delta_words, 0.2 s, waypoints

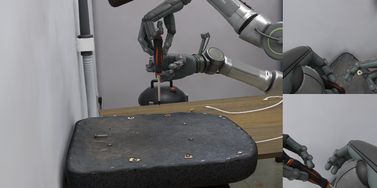R 56 260 1447, -32 0 -95, -95 0 32, 42, tips 18 26 148, 29 86 149, 7 85 149, -12 48 79, -26 47 71. L 44 204 1420, -2 100 -9, 100 2 -7, 15, tips 17 -39 148, 27 -67 147, 7 -76 149, -12 -51 67, -26 -50 60. Camera 672, -1 23 97, 100 4 0

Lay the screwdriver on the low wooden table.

R left 5 down 1 near 20 tipaway 0 open 1t500499501i500501500m500500500r500500500l500500499 L right 0 tipaway 0 close 15t498481494i500502499m499517493r500500499l501500500
